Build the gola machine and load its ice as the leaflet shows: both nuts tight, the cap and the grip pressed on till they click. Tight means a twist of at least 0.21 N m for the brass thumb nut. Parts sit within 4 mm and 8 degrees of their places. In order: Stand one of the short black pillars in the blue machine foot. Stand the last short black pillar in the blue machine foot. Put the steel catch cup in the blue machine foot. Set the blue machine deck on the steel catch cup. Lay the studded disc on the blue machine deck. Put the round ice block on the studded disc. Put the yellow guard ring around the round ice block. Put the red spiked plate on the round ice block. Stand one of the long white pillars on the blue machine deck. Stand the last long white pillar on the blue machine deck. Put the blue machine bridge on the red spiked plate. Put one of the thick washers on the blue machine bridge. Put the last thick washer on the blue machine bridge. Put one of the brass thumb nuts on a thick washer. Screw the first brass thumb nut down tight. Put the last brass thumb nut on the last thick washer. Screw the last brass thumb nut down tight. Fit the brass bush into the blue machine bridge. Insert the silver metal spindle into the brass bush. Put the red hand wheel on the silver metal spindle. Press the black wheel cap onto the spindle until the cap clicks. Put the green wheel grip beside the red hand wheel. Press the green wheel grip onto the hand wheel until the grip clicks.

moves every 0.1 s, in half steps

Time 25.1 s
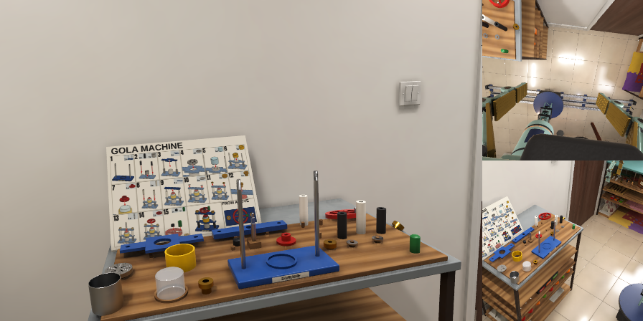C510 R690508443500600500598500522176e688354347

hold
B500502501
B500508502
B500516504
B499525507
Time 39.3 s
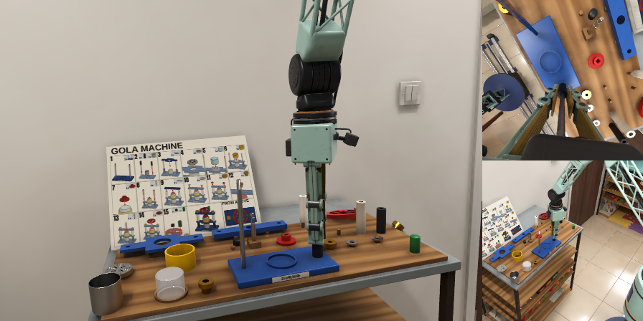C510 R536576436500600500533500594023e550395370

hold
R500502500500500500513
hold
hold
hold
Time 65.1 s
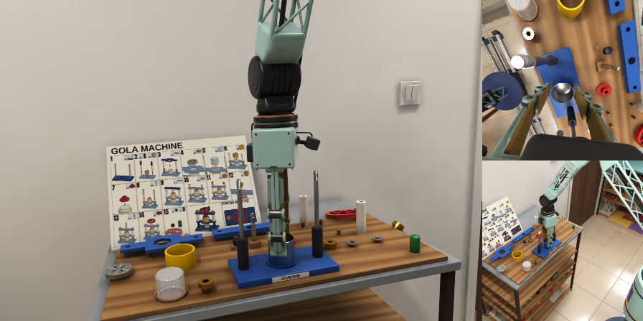C510 R516576431500600500521500598069e536395367

R500468500500500500531
R499450502
R497444505
R495448518498498499500
R491458529498496499500
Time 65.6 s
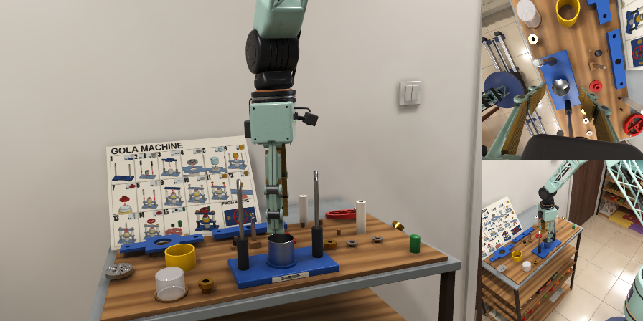C510 R515563433500600501520499598100e538388361

R485472544498494499500
R481478556500492500500
R479488568500490500500
R475498575500490500500
R471506571502490501500
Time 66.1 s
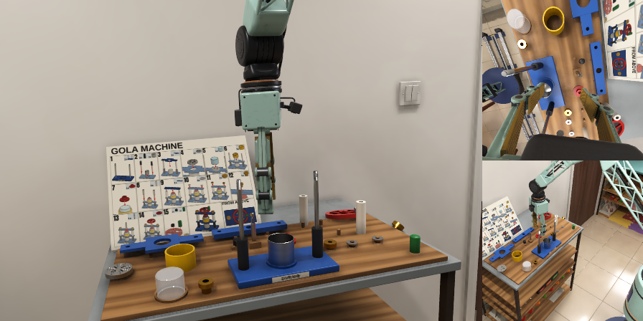C510 R509559450501600499512501599100e536394366

R466506561502490501500
R460506553504490502500
R450508546504490502500
R442508535504490502500
R437506527504490500500
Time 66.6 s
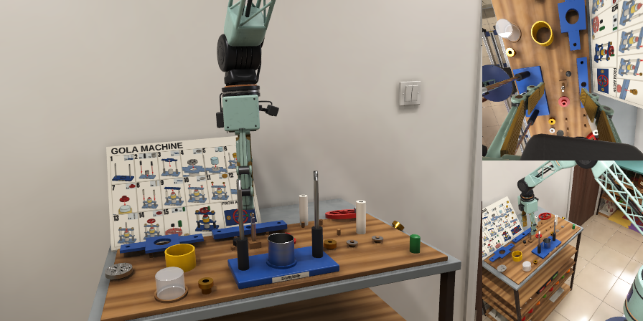C510 R497560462500600499502501600100e530405374

R431506517504490500500
R424506511504488502500
R409508505502486501500
R393510496502484501500
R383510493502484501500
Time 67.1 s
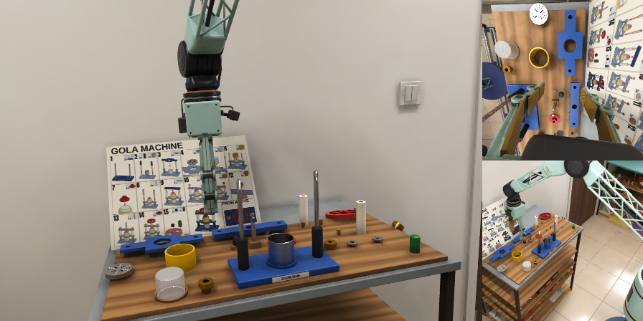C510 R473562464501600499489501599100e516414375

R388510491501484503500
R398516494501484503500
R407522495501486503500
R425526495503490504500
R442532498503492504500
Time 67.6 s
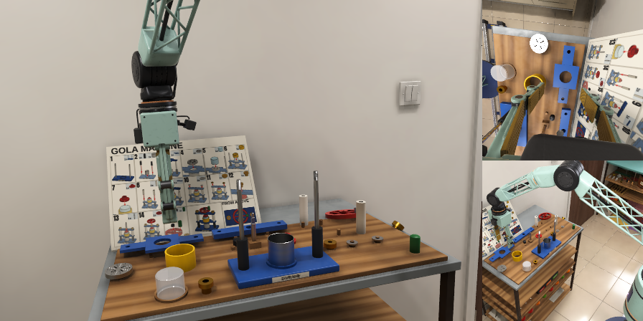C510 R448567463501600499477501597100e501425374

R460536499
R473540499501498503500
R487534500
R496522500
R500510500
